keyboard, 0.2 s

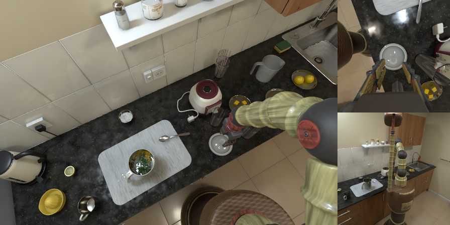R 245 937 285, 0 100 0, -26 0 97, 54. Base. Camera 1062, -5 90 42, 100 5 0

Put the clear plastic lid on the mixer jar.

> a1 f17
